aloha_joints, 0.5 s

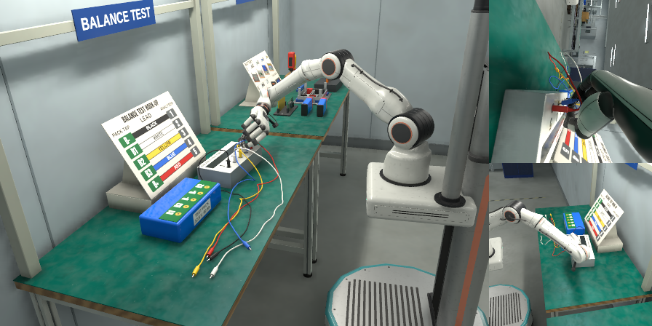R joints 33 54 69 17 122 126, 692 -118 100, 61 58 -54, -60 78 16, 0, tips 24 58 154, 27 73 156, 9 64 89, -14 61 79, -31 60 72. Torso joints 467. Base. Camera 229 1411 756, 26 -87 -42, -96 -26 -5
[0.573, 0.943, 1.208, 0.296, 2.137, 2.203, 0.00, 0.024, 0.058, 0.154, 0.027, 0.073, 0.156, 0.009, 0.064, 0.089, -0.014, 0.061, 0.079, -0.031, 0.060, 0.072, 0.467, 0.000, 0.000, 0.000]

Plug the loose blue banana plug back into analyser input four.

[0.573, 0.943, 1.207, 0.296, 2.137, 2.203, 0.00, 0.026, 0.068, 0.149, 0.029, 0.064, 0.150, 0.009, 0.064, 0.089, -0.014, 0.061, 0.079, -0.030, 0.059, 0.073, 0.467, 0.000, 0.000, 0.000]
